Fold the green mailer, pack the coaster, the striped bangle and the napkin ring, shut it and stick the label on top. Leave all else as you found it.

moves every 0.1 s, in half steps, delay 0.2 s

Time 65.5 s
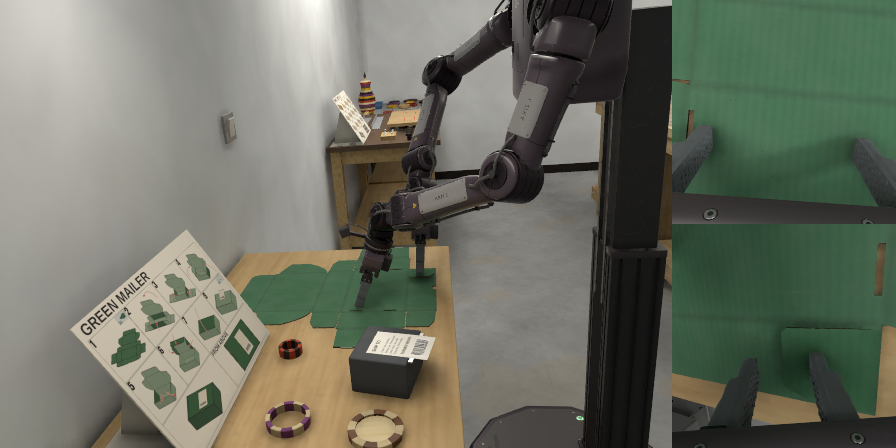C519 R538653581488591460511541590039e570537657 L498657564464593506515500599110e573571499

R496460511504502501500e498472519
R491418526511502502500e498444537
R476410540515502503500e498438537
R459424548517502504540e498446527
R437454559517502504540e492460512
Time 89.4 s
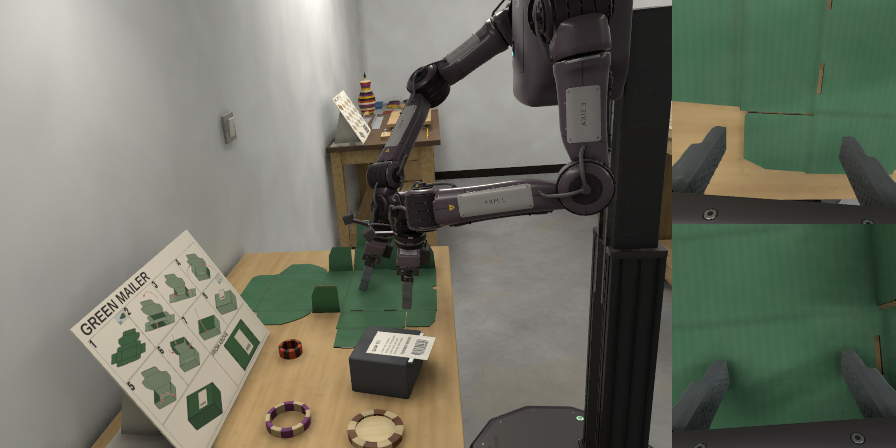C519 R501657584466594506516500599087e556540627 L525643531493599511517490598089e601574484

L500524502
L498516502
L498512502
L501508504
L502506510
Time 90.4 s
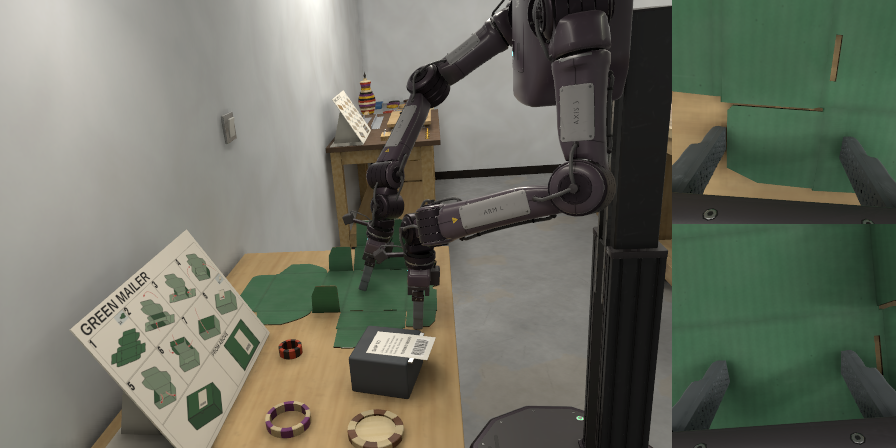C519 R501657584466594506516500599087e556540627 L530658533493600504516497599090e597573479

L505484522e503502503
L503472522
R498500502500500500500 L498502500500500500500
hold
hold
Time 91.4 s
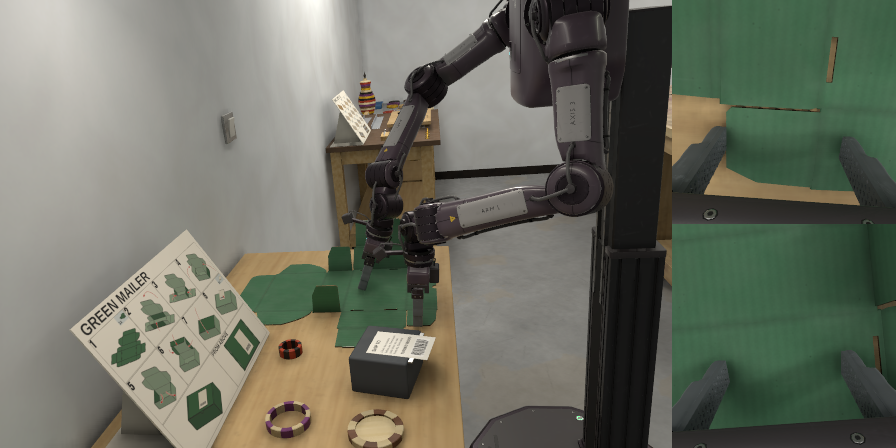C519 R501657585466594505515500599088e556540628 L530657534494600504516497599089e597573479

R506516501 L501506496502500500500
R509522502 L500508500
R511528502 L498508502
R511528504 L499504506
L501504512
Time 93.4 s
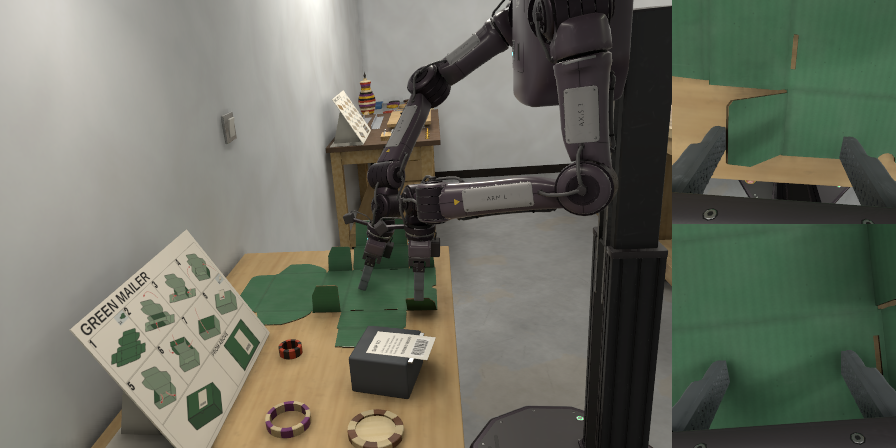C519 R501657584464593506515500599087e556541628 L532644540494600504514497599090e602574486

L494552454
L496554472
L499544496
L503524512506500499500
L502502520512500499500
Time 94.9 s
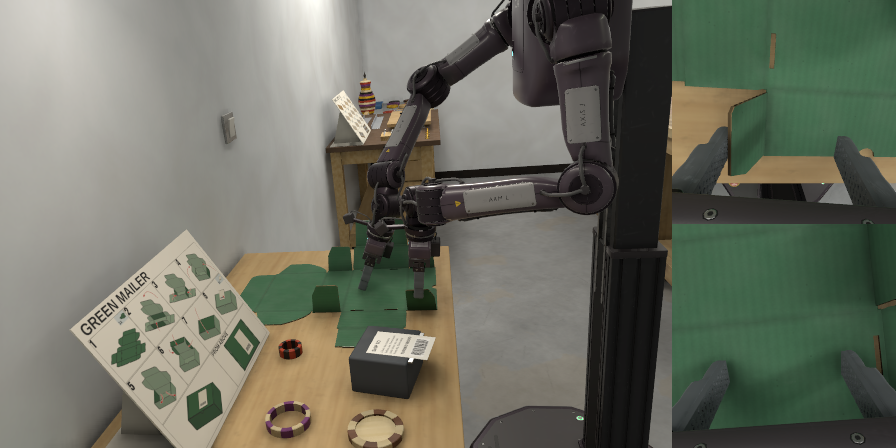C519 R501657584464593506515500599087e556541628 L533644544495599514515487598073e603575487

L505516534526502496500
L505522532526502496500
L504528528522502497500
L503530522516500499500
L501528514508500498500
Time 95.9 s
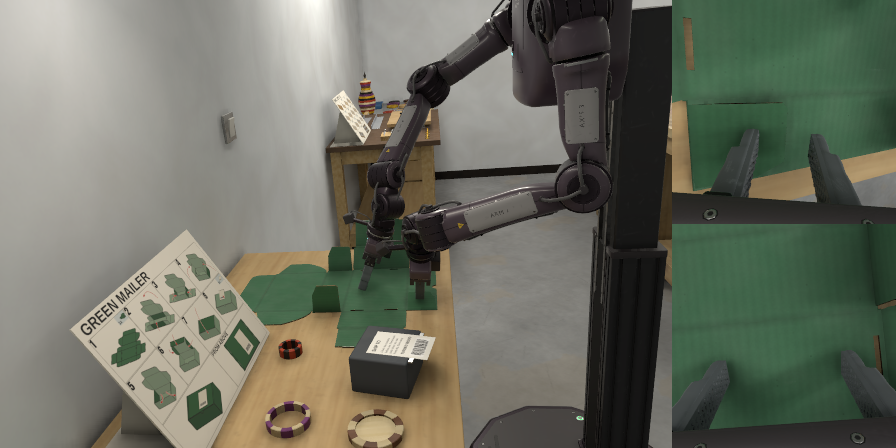C519 R501657584464593506515500599087e556541628 L535653557500590543516458589039e604575493

L500494498497514505540
L499482494493528508540
L496476491493534508540
L498476492493534508540
L498476492491532508531
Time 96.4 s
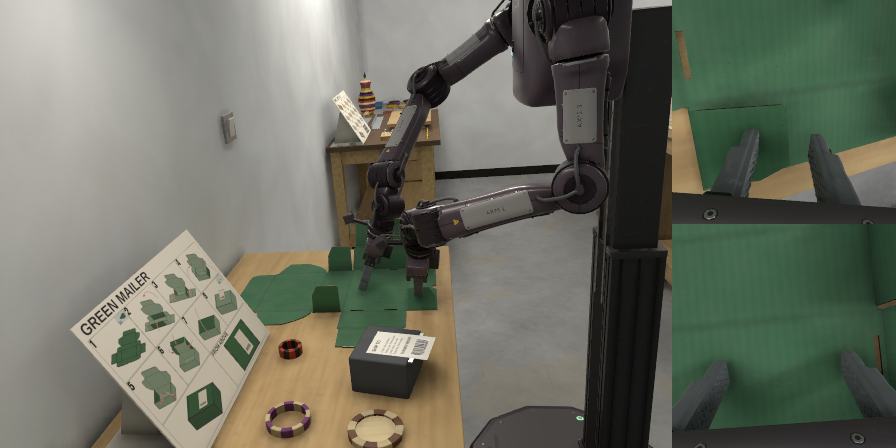C519 R501657584464593506515500599087e556541628 L534651556502592540530462587046e602575492

L498476492491534508500
L496476493491534508500
L496476493493532508500
L496474493493532508500
L496474493491534508500
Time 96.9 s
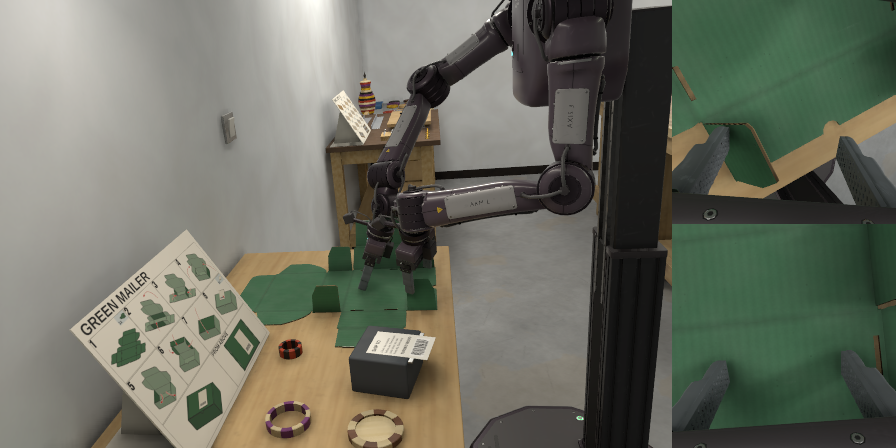C519 R501657584464593506515500599087e556541628 L534644554506595531559472575084e595575491

L496476493491534508500
L496478493493534508500e465494491
L498478492494534510500e444484461
L497480488491532508500e426470440
L500486480491532508500e431466445
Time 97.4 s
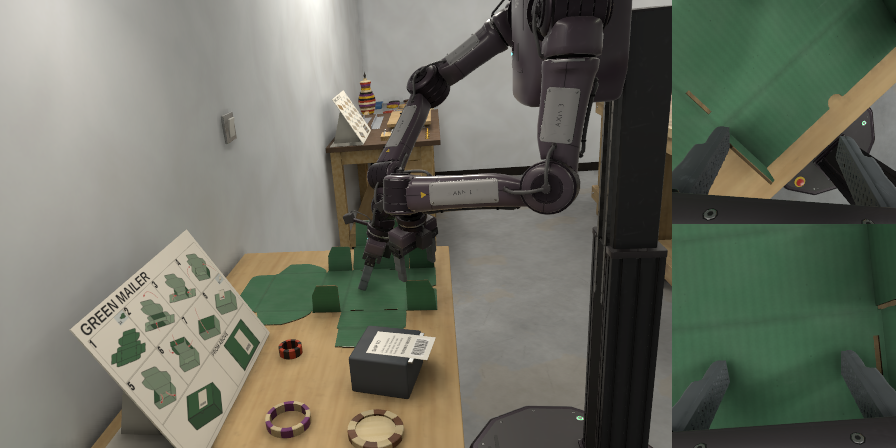C519 R501657584464593506515500599087e556541628 L533637551506597523582482554084e588574490

L501490477491532508500e449470456
L505494476493532506500e464474465
L505496474493534506500e473478471
L502496473491534508500e478478472
L503498475491534508500e475476471
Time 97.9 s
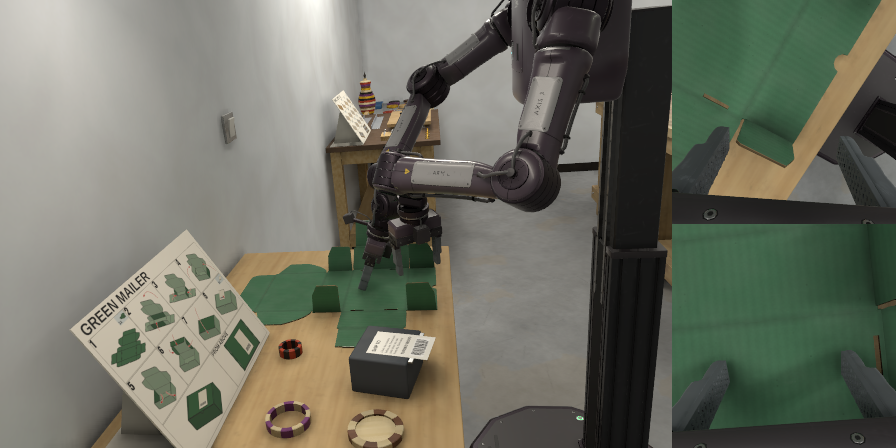C519 R501657584464593506515500599087e556541628 L534634545504599514596493526084e573566476

L502502479493532508500e476476474
L499510484493532508500e479478480
L498524490493530508500e487488488
L499542496493524508500e497498497
L500568502497514505500
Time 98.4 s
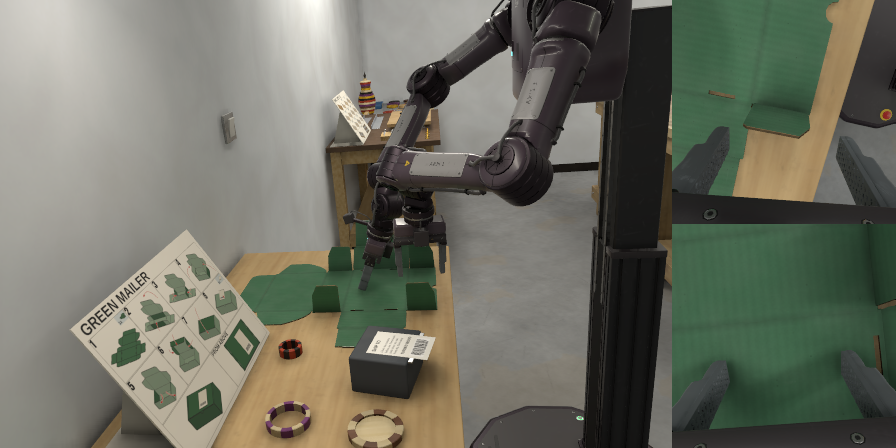C519 R501657584464593506515500599087e556541628 L534634540500600507600501497084e566560469

L498582502
L488554503
L477510505
L474484504
L478472503
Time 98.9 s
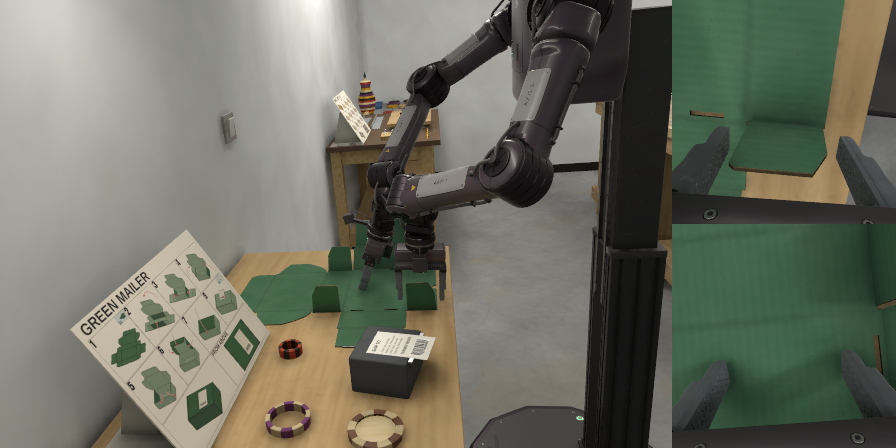C519 R501657584464593506515500599087e556541628 L532650539497600504599504486084e567561470

L473468506
L463466508
L451468509
L444474508
L441488509500498498500
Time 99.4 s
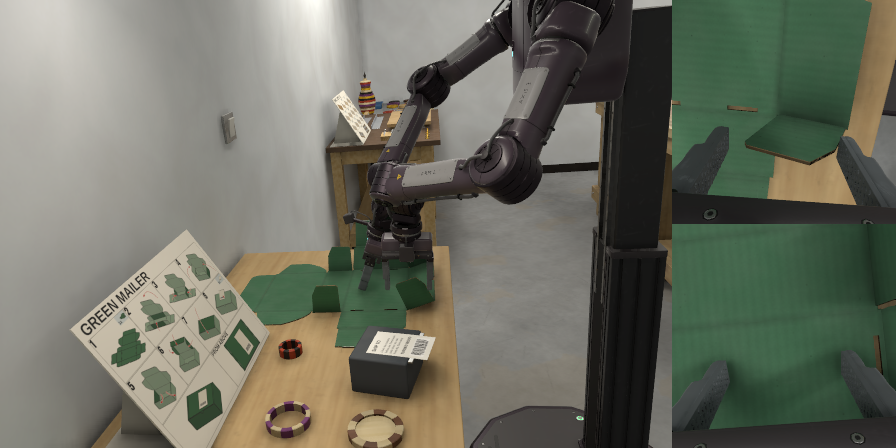C519 R501657584464593506515500599087e556541628 L525642540497600504599503485085e563560473

L441498509499498494500
L442510508498498492500
L448520507498500490500
L456528505498500490500
R511526502 L466530503498498490500
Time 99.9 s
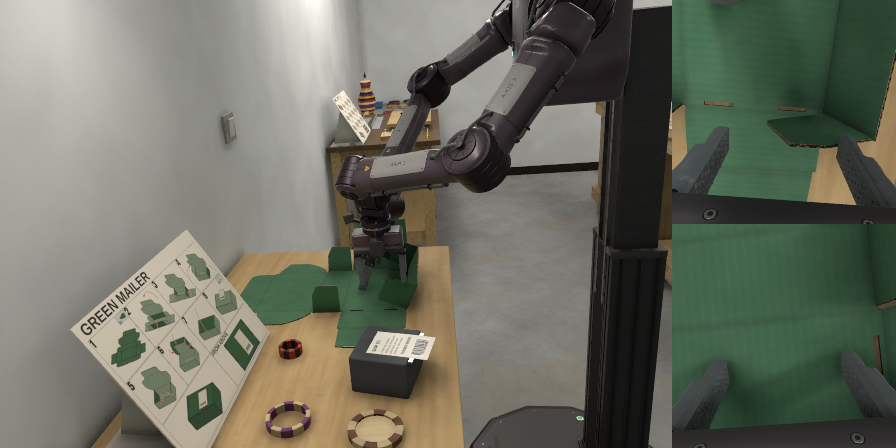C519 R501657584464593506515500599087e556541628 L511639543505600503599496485084e553557482

R509510502499498496500 L484524501
R510488500
R519454494499498496500e491474524
R526422486499498494500e486458530
R537416484500500492500e488458529
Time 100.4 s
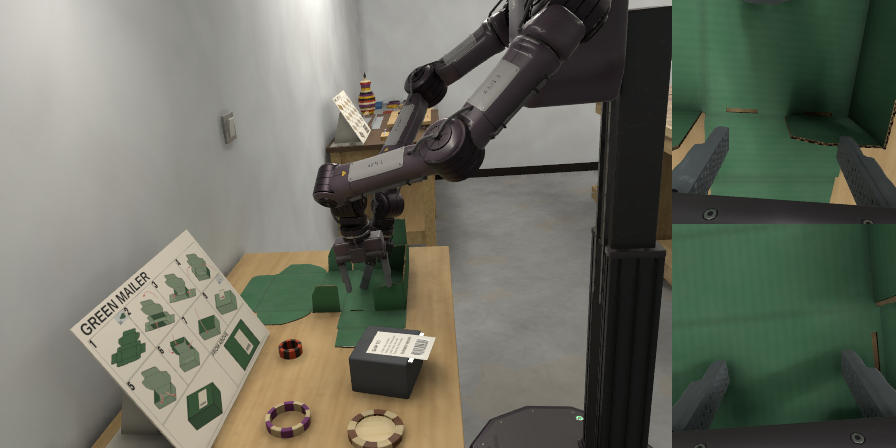C519 R502655584466594505515500599088e556540630 L504643544513599502598488486084e547553493

R545426480501500494500e493468524
R560450475499500494500e499486515
R575476469498500492500e503502505
R587494467500500492500
R583502470501500494500e518536498
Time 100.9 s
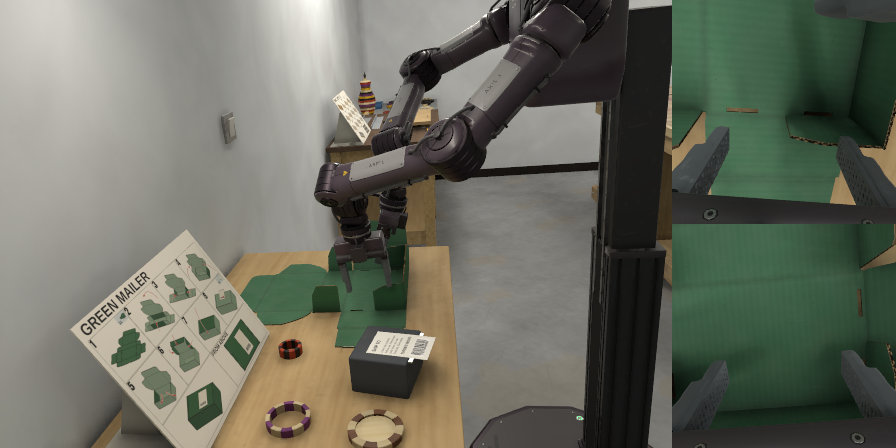C519 R515637578472596504514500599088e554531638 L504642544512599502598489486084e547553492

R551508481499500496500e518532500
R517514494
R500514500
R500512502
R502510502
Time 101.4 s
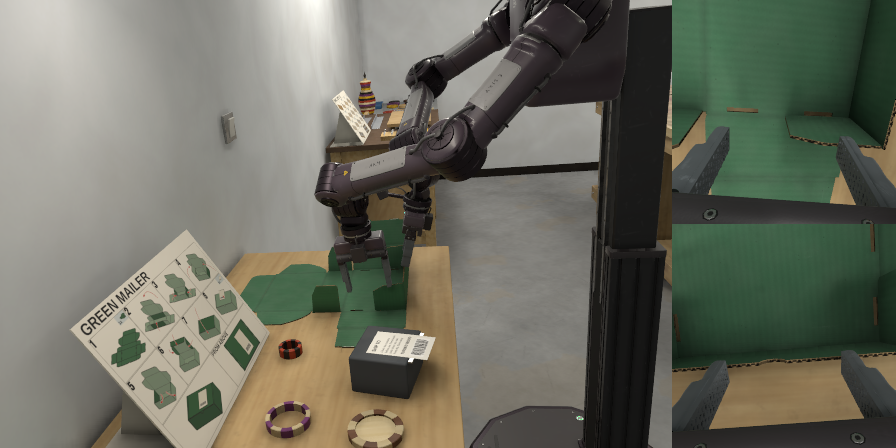C519 R528639573476597503514500599088e557537638 L504642544512599502598489486084e547553492

R504512501
R505518503
R505526503
hold
hold
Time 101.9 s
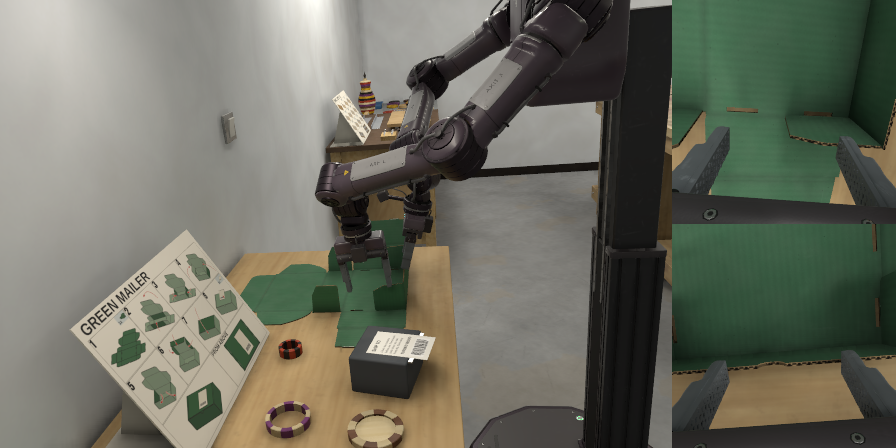C519 R528640573475597504514500599088e558538637 L504642544511599502598489486083e547553492

R505526503
hold
L504506499
L494480499499500506500
L476456503501500514500
L442460508504500518500
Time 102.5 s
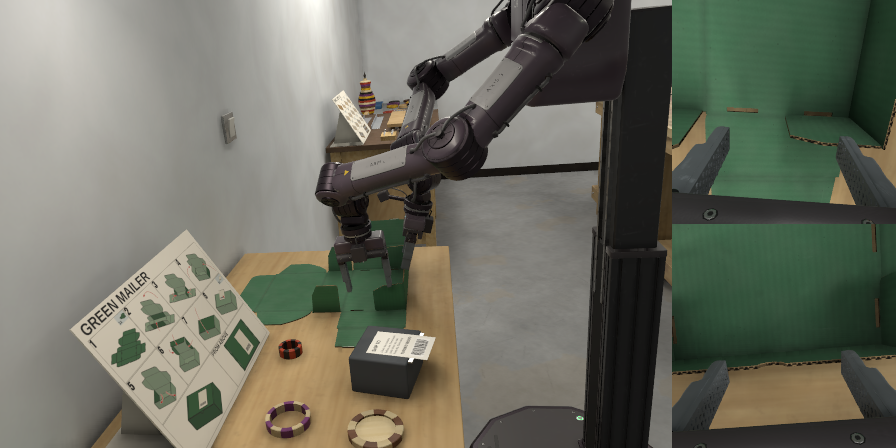C519 R528640573474597504514500599088e558538637 L504642544511599502598489486084e547553492

L414482510504500518500
L399500516502500518500
L405516514502500520500
L435544510502500518500
L470568502501500514500
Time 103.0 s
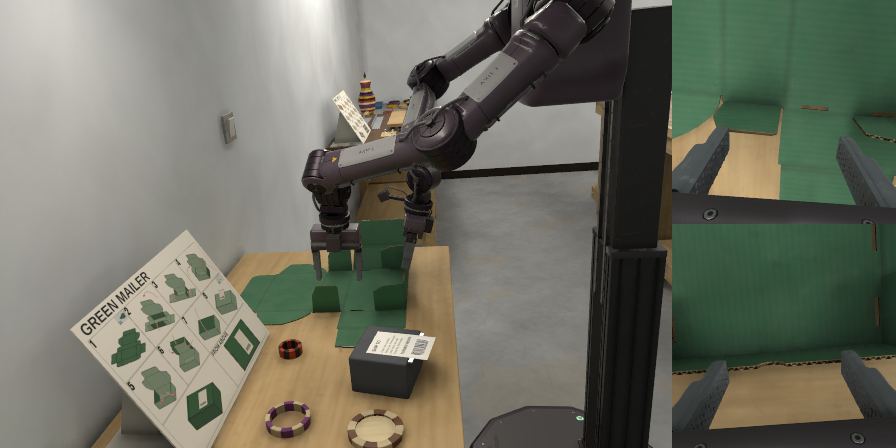C519 R528640573475597504514500599088e558538637 L484636547495600504599506486084e543549494

L490568500
L500554500
L514526499
L526500496
L525482493501500496500
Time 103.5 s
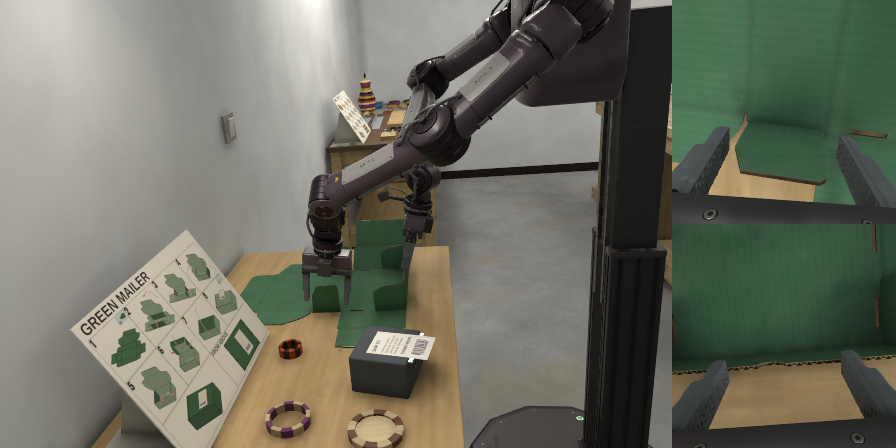C519 R528640573474597504514500599088e558538637 L478651548487599505598514486084e542549504

L527472494499500488500
L534468495496500480500
L540466493497502476500
L546468494496502474500
L548474494496500474500
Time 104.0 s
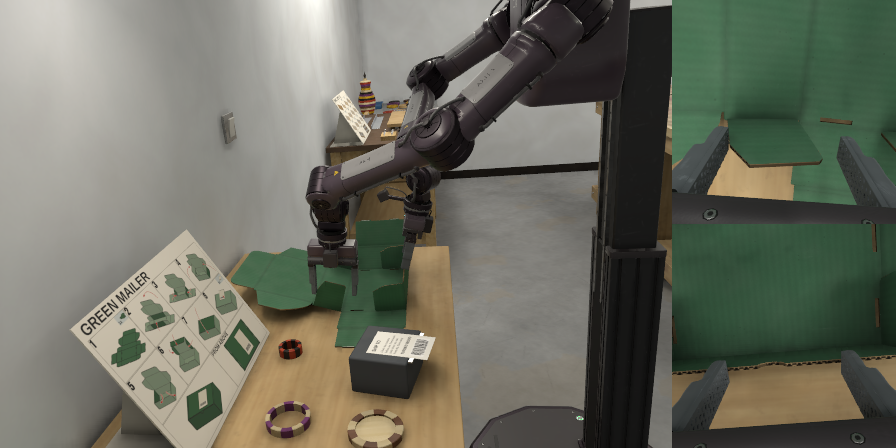C519 R528640573475597504514500599088e558538637 L484644547495600504599505486085e543550498

L550480493497500476500
L553488491497500478500
L557498490497500488500
L559510489500502500500
L555516490502502510500
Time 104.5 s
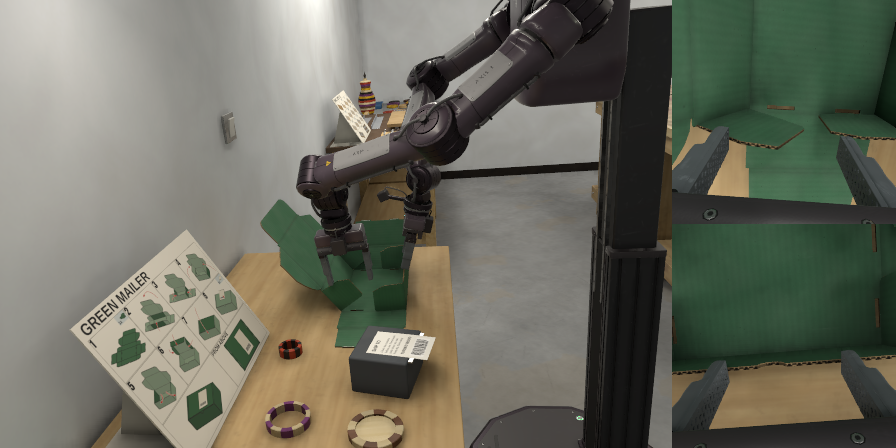C519 R528640573474597504514500599088e558538637 L495637545513599502598488486084e541548500

L547520492501500514500
L532520495500500510500
L520520498501500504500
L512520497501500504500
R503522503 L512520497501500504500
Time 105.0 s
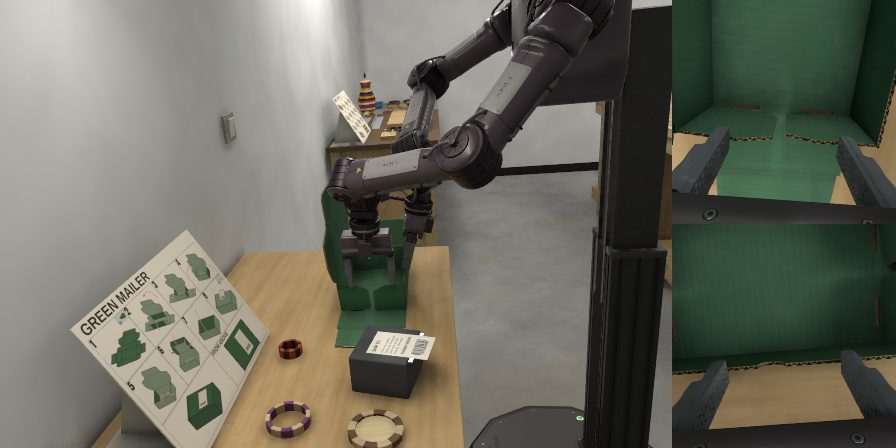C519 R529640573474597504514500599088e558538637 L505640543502600503599499486084e551556486

R502504502 L512522497
R497482507500502498462
R490460539498500500500e501470541
R485448573497498503500e510452576
R485450589497500505500e525452587
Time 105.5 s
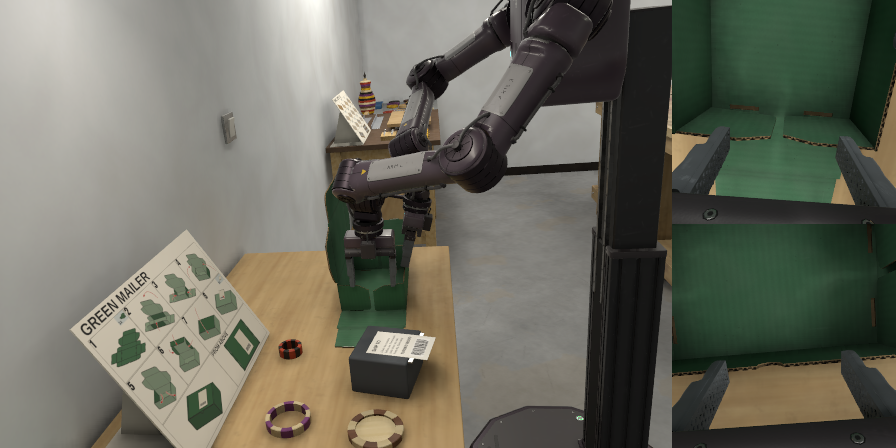C519 R528637574475597504515500599088e558538638 L506641544499600504599502486083e553557483

R485454591497500505500e535452585
R481460592497498505500e542452581
R480468594497498505500e551458577
R478480597497500505500e555466566
R476492599497500505500e555472554
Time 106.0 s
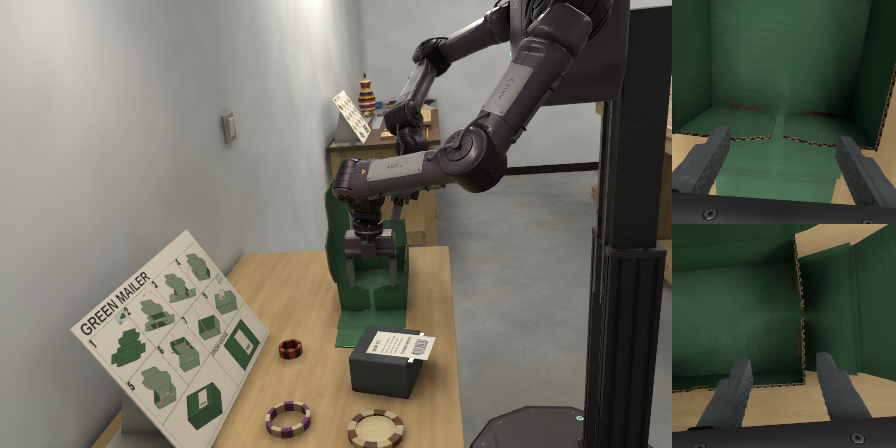C519 R523625599471596500513504599050e566525660 L506641544499600504599502486083e553557483

R474498598497498505500e553476546
R474502598497498505500e549480538
R474506598497500505500e544482531
R475504591499500504500
R486502556
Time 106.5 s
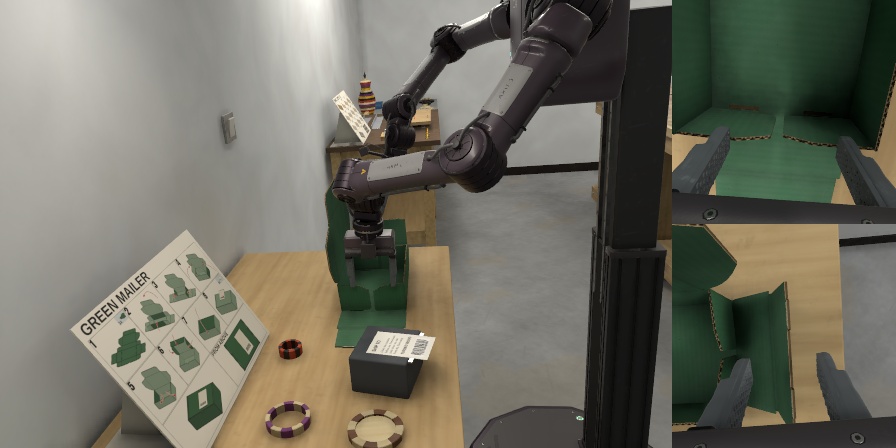C519 R516623627467594497512507599050e581517675 L506641544499600504599502485083e553557483

R498500517500500502500
hold
R501500496
hold
hold
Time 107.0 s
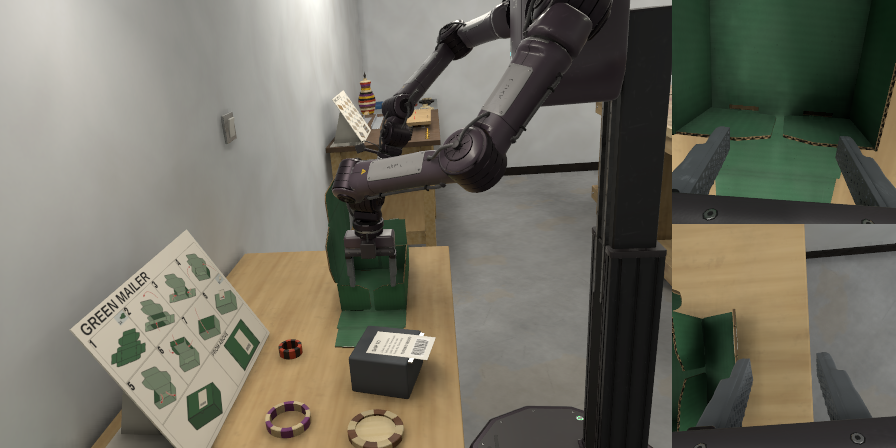C519 R514623637465594497512508599050e587515679 L506641544499600504599502485083e553557483

R500500498
R499502496
hold
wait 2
R495538503495498507500
R488572501488496513500
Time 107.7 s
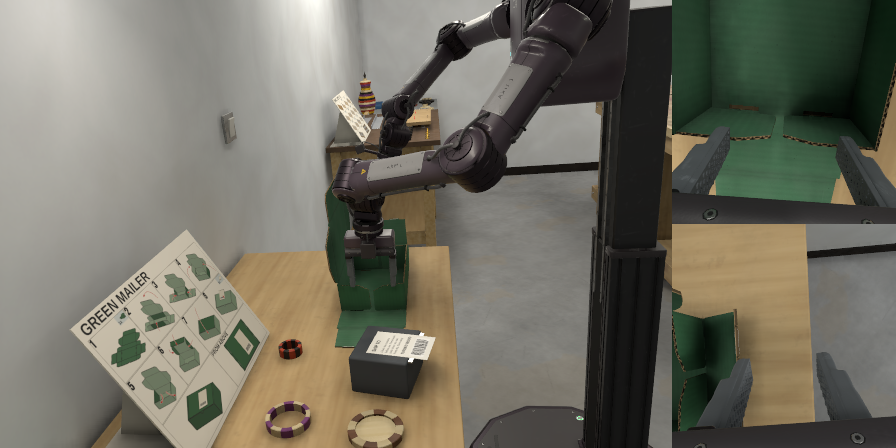C519 R514624637465594497512508599050e586515678 L506641544499600504599502485083e553557483

R487558468481490516500
R483522432475488518500e494524489
R484490417476488513500e488510490
R486470415481490506503
R486474409486494503500
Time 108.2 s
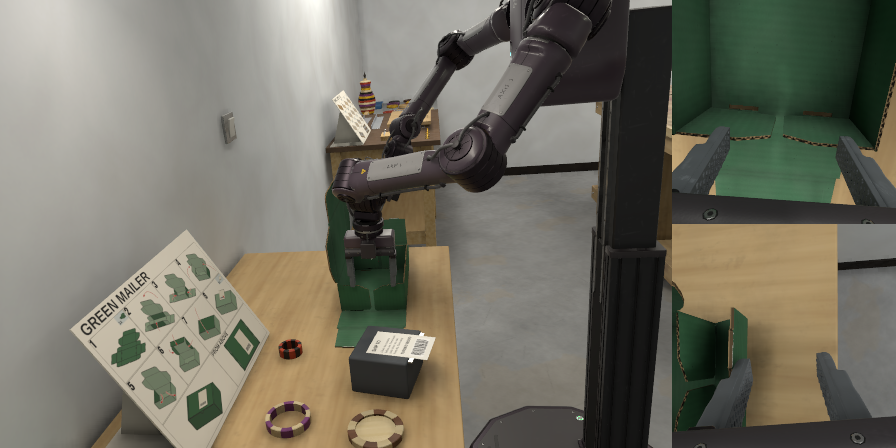C519 R510635630456588482504522597050e586522676 L506641544499600504599502485083e553557483

R486492405490496502505
R487514413e457528462
R490530426e456530456
R500538451502502502500
R509544476509504502496
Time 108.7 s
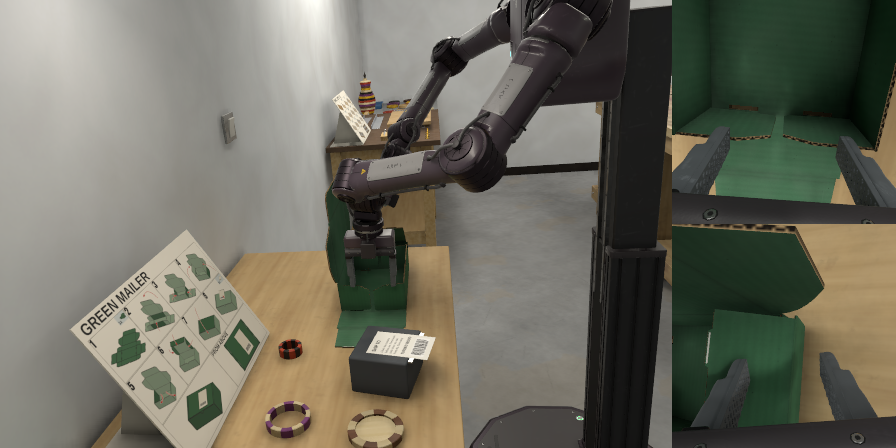C519 R506632607454583469498533594055e579526671 L506641544499600504599502485083e553557483

R510546492518508500500
R506546501529514500483
R505544503533516499500
R503540505531514500473
R502534508527514500500e478526456
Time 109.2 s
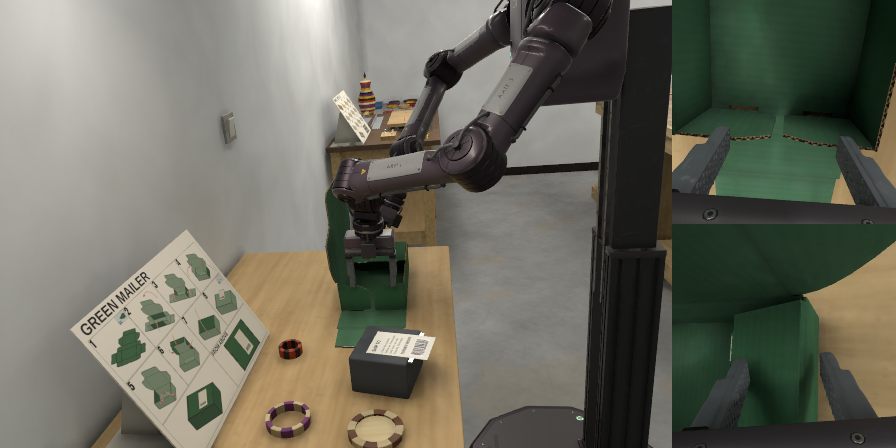C519 R507644600451586483504521598049e573535661 L506641544499600504599502485083e553557483

R502530502519510502482e483524459
R500534508511506502500e492520471
R495534505502502502493
R497530503500500500495
R498520500500500498491
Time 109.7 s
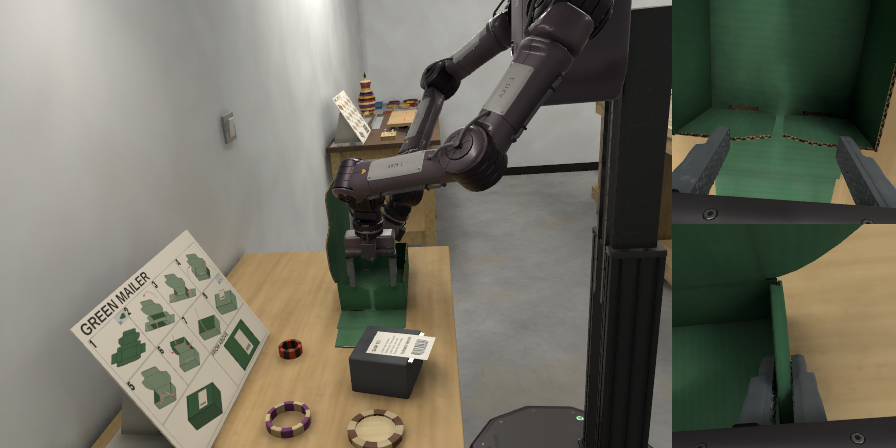C519 R507650603449585508515500599010e569540652 L506641544499600504599502485083e553557484

hold
hold
hold
R498524498500502498506
R498530500
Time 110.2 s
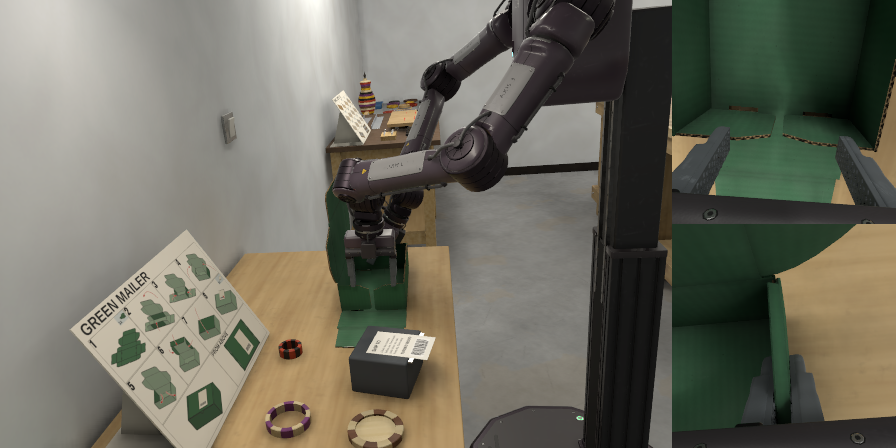C519 R506652603448585508514500599008e568541652 L506641544499600504599502485083e553557484

R500538502
R501544504
R503548505
R498500498500502500500 L498502498500500500500
hold
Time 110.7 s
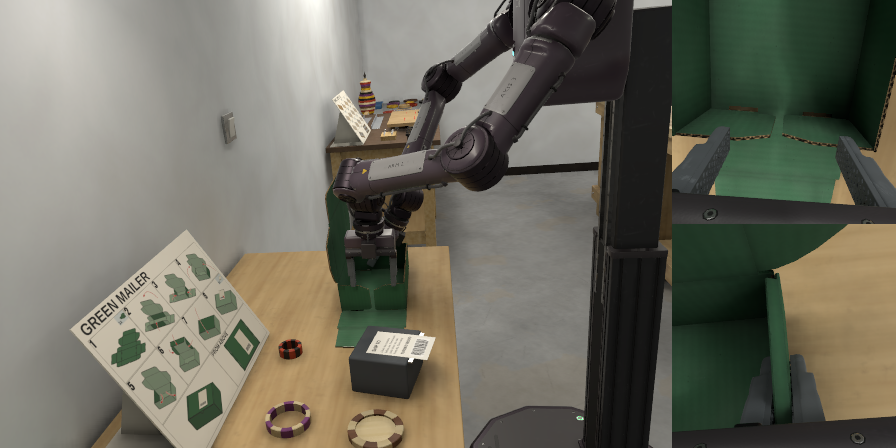C519 R506653603448585508515500599009e568542651 L506641544499600504599501486083e553557484

R498500498
R502500500500500500500
hold
hold
R504504501
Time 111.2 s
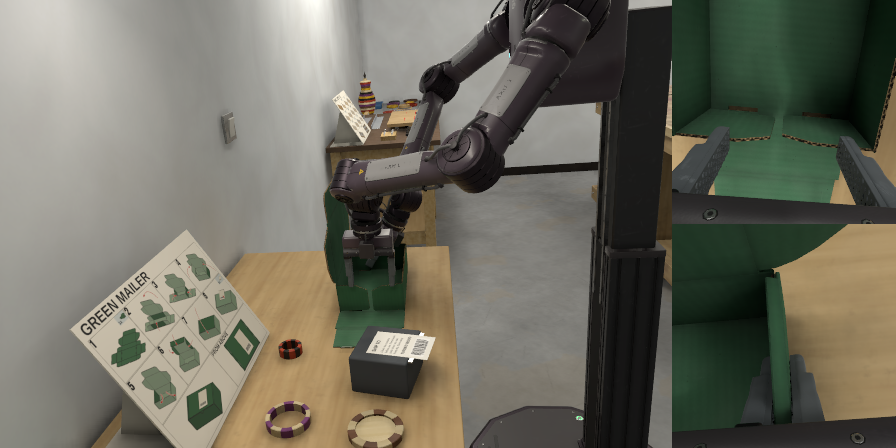C519 R506654603448585508515500599009e569542651 L505641544499600504599501486084e553557484

R505508503
R505512503
R505516505
R506520507
R508524507
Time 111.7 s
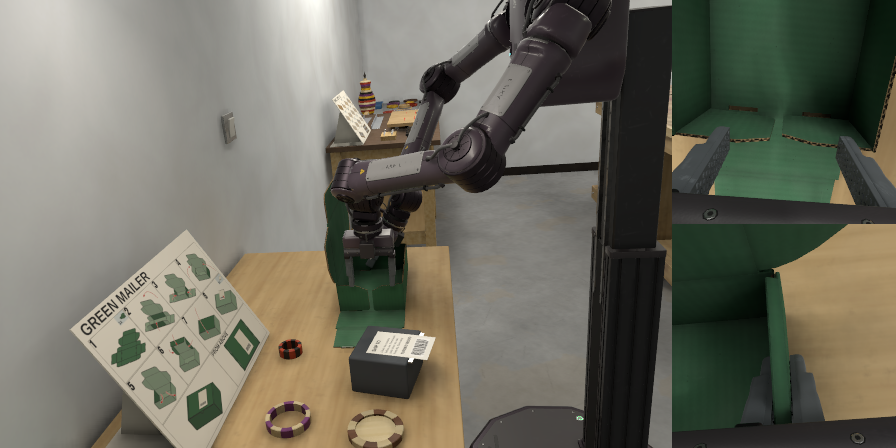C519 R506654603448585508515500599009e569542651 L506640544499600504599502486083e553557484

R508526509
R508530509
R510532510
R510534510
R511536512
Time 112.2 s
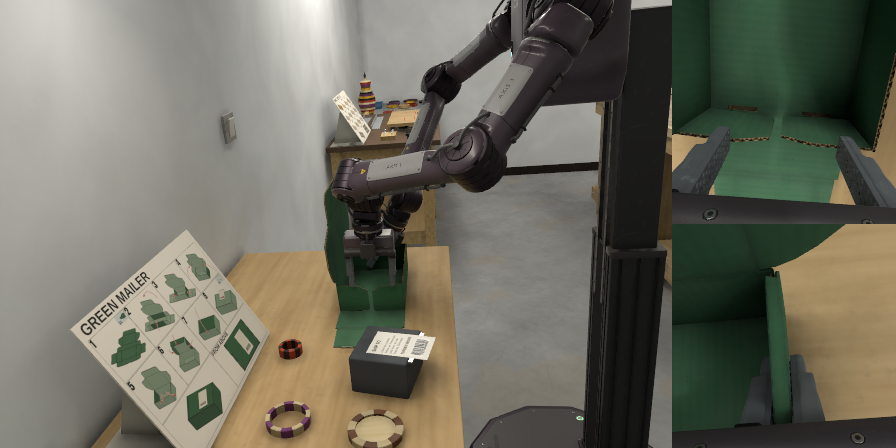C519 R506654603448585508515500599009e569542651 L506640544499600504599502486083e553557484

L500504502
hold
hold
hold
R510530510502500502490
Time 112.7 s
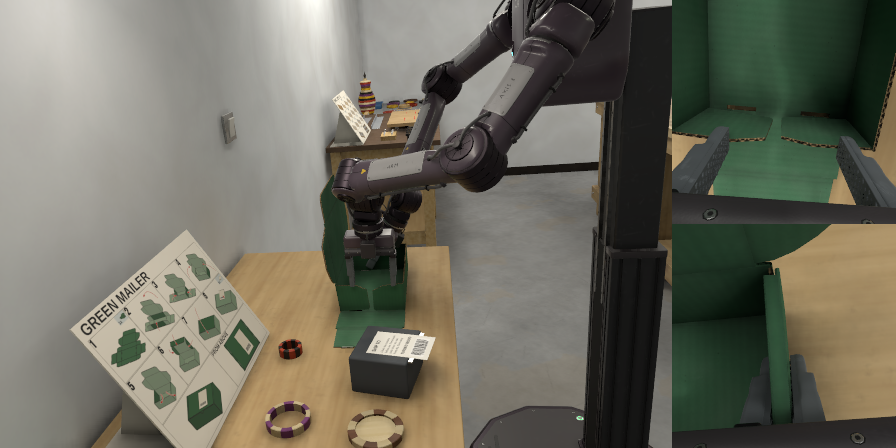C519 R506655603449586507515501599009e569543650 L506640543499600504599501486084e553557484

R508528510
R508526510 L500500500500498500504
L499484494500484500500
L497468488500470498500
L502466479500464498500
L506476472500464498500e505494474
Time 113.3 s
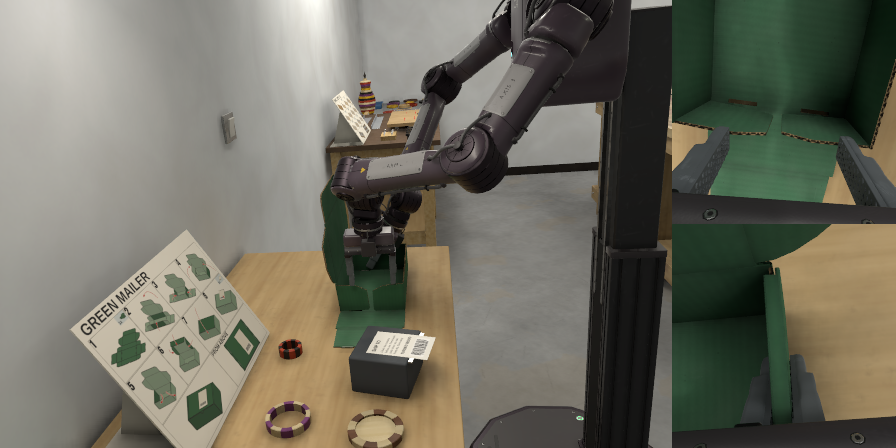C519 R506655603449586507515501599009e569543651 L506638542499600504600501494088e553557483

L510488463500464498500e500486463
L511494459500464498500e498480455
L510496459499464496500e497476458
L502498461501464496500e494472462
L492500463502464498500e493474469
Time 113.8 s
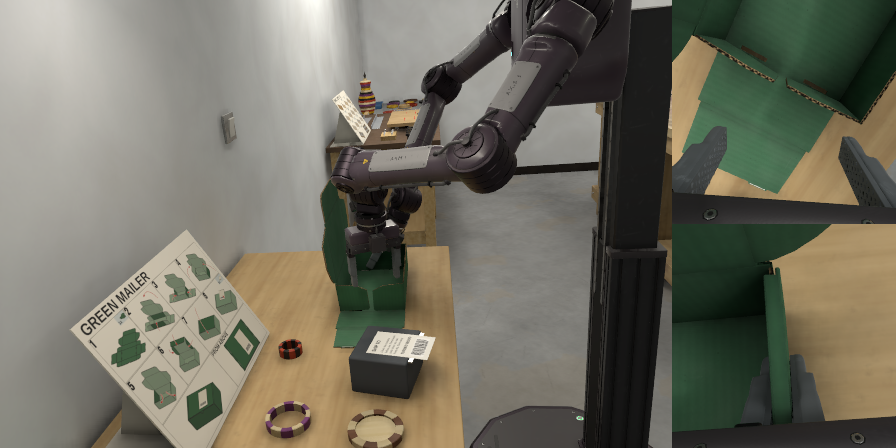C519 R506655603449586507515500599009e569543651 L508633533499600504596500529088e554554474

L486500464500464498500
L477500468500464498500
L471502469500464498500
L470506474500464498500
L473512477500464498500
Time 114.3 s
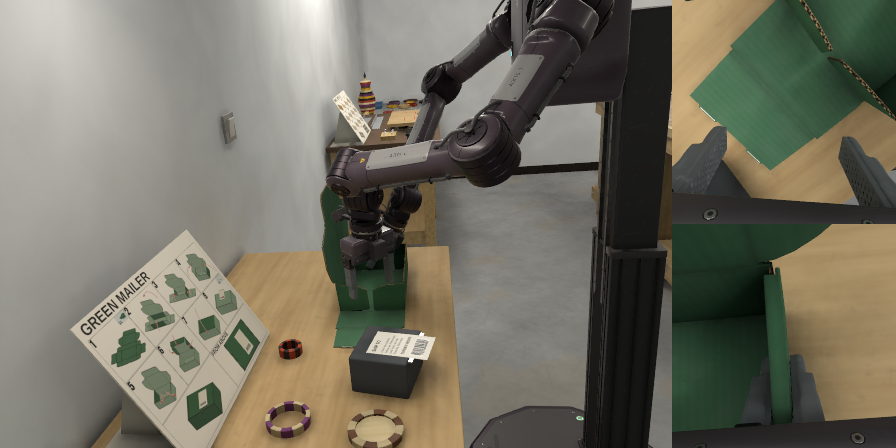C519 R506655603449586507515500599009e569543651 L504633522500600505580497560088e554549467

L478518482500464498500
L484524485500464498500
L490532490500464498500
L495540495500464498500
L498544498500464498500
